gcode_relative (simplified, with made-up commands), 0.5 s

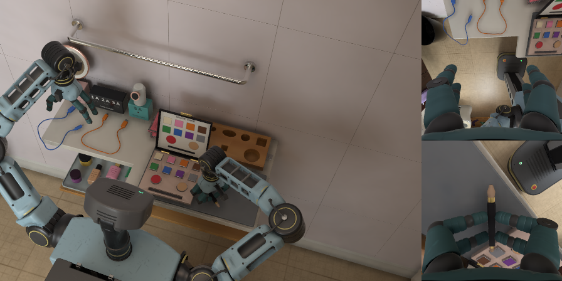R 420 -141 31, 0 -1 -100, -77 64 -1, 7, tips 19 -12 108, 19 12 108, -19 12 108, -19 -12 108. L 393 308 321, 0 0 -100, 0 -100 0, 112, tips 19 66 131, 19 -66 131, -19 -66 131, -19 66 131. Base. Camera -403 -338 1525, 57 15 -81, 32 -94 6

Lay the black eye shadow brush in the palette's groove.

T1 G91 G1 X-28.1 Y110.1 Z-1.2 A0.2 B0.3 C30.7 S0.0
T2 G91 G1 X0.0 Y1.2 Z-0.3
